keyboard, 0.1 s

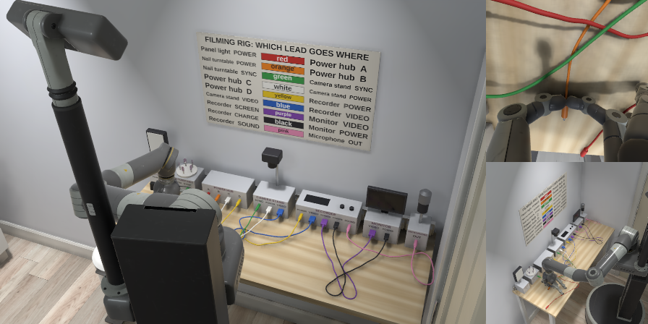R -360 1306 1461, -9 100 -1, -24 -4 -97, 0, tips 0 -14 158, 30 120 160, 0 8 159, -30 120 160. Base. Camera 1312, -3 59 81, 100 6 0

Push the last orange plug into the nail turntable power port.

> r7 index 0 -2 2 middle 0 -1 -1 ring 0 -3 2
